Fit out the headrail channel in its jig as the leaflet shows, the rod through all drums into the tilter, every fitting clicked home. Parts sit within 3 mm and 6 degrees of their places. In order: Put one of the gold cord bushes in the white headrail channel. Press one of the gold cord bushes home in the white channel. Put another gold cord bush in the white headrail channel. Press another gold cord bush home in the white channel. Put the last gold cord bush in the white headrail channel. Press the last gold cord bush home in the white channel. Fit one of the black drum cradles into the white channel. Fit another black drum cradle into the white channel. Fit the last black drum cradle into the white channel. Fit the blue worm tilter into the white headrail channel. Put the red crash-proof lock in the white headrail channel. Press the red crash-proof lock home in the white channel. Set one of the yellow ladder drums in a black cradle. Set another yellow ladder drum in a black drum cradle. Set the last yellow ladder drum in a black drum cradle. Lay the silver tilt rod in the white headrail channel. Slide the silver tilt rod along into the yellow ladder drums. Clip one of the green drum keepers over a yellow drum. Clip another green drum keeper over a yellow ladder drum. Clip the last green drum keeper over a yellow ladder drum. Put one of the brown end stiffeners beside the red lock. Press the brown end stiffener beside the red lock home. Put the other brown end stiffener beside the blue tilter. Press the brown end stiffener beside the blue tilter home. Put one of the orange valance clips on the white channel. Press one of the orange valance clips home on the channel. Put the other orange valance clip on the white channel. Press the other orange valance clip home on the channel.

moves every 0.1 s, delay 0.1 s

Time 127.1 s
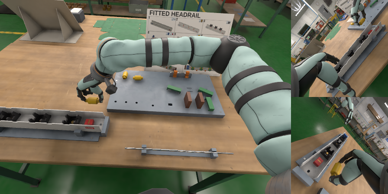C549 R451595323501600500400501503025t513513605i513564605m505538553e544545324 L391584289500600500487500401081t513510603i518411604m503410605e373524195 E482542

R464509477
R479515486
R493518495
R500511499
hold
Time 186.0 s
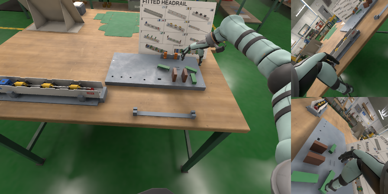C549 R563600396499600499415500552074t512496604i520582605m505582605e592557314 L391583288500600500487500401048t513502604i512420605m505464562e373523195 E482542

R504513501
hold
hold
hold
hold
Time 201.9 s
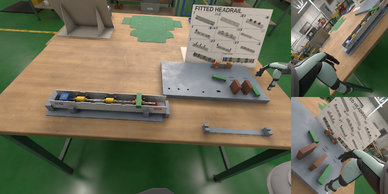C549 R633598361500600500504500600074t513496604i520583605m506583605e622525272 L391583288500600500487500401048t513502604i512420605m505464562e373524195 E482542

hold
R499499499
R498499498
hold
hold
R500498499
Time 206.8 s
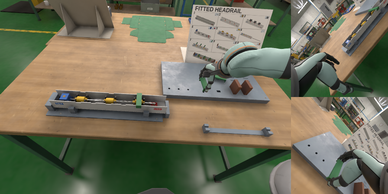C549 R556595350501600500504500600058t512505604i520575605m505576605e617534289 L391583288500600500487500401048t513502604i512420605m505464562e373524195 E482542

R436499489
R435499489
R435499489
R436498489
R436498490
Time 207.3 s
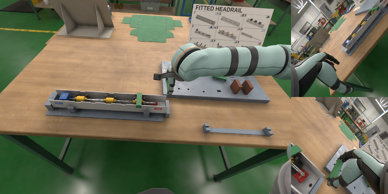C549 R519594344501600500504500600058t512505604i520575605m505576605e593543314 L391583288500600500488500401048t513502604i512420605m505464562e373523195 E482542

R437499490
R436499489
R437499489
R440499489
R447501491
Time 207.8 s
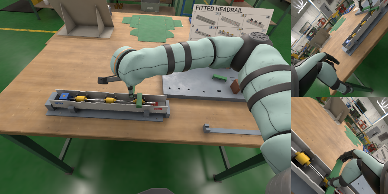C549 R484595339501600499504501600058t512505604i520575605m505576605e557543324 L391583288500600500488500401048t513502604i512420605m505464562e374523194 E482542

R456505493
R471510495
R485513497
R495508499
hold
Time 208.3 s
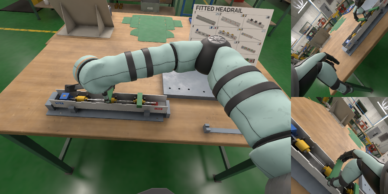C549 R469600337501600500504500600058t512505604i520575605m505576605e542547324 L392583288500600500487500401048t513502604i512420605m505464562e374523195 E482542

R502499499
hold
hold
hold
R502498500
R503498500
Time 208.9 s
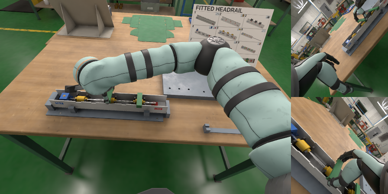C549 R469600337500600500504500600058t512505604i520575605m505576605e542547324 L391583288500600500487500401048t513502604i512420605m505464562e374523195 E482542

hold
hold
hold
R501499499500501501500
R501500498
R502502498
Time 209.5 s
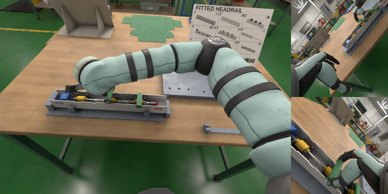C549 R469600337500600500504500600058t512505604i520575605m505576605e542547324 L391583288500600500487500401048t513502604i512420605m505464562e374523195 E482542

R502504498
R501505499
R501505499
R501504499
R501503500
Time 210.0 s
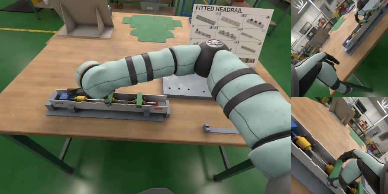C549 R469603337500600500505500600058t512505604i520575605m505576605e542549324 L391583288500600500487500401048t513502604i512420605m505464562e374523195 E482542

R501504500e500509499
R501506500
R501508500
R501510500
hold
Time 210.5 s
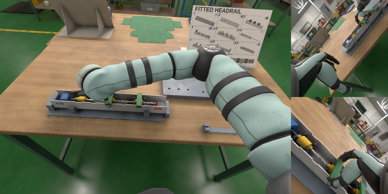C549 R469605338499600500504500600058t512505604i520575605m505575605e542552324 L391583288500600500487500401048t513502604i512420605m505464562e373524196 E482542

hold
R502504500
R502500499
R502497499
R502494499
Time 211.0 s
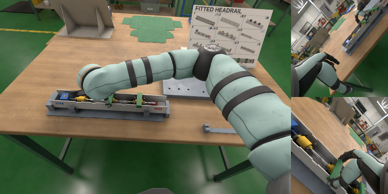C549 R469605337500600500504500600058t512504604i520575605m505575605e542551324 L391583288500600500487500401048t513502604i512420605m505464562e374524195 E482542

hold
hold
hold
R501495499
hold
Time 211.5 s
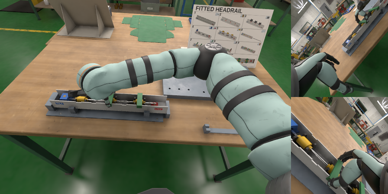C549 R469604337500600499505501600058t512504604i520575605m505575605e542551323 L391583288500600500487500401048t513502604i512420605m505464562e374523194 E482542

R501496499
hold
Rt501517499i499492500m500492499
R501498499t500499500i500499500m500499500
Ri500501500m500501500
Rt500499500i500502500m500502500
